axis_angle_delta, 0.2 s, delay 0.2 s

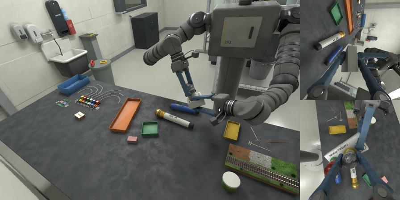R 491 -179 206, 29 44 -85, 96 -16 24, 42. L 544 -141 180, -41 -84 -37, -21 -30 93, 30. Camera 1146 -48 661, -70 -39 -60, -41 91 -11

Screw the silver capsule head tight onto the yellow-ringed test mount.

right position: 0.0 0.0 0.0; rotation: 0.29 0.44 -0.85 56.3; gripper: 3.5
left position: 0.0 0.0 0.1; rotation: -0.30 0.94 0.15 0.8; gripper: 1.9
